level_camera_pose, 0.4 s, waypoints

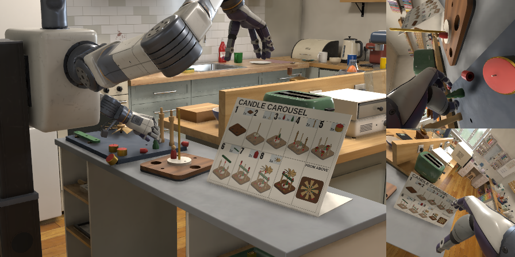R 137 128 1395, 0 100 0, 80 0 60, 96, tips 15 -12 123, 21 106 124, 4 106 125, -13 107 122, -28 104 102. L -155 507 1965, 40 68 61, -84 0 54, 25, tips 15 -19 124, 15 -74 126, 6 -43 74, -10 -40 66, -21 -39 60. Base. Camera 563, 0 23 97, 100 0 0
R534532599500600500580500560096t500500500i500500500m500500500r500500500l500500500 L461627741540568561416500554025t500500500i500500500m500500500r500500500l500500500 B500500500

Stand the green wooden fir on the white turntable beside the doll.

L463632743540568561416500554025m500500501r500500501l501500500
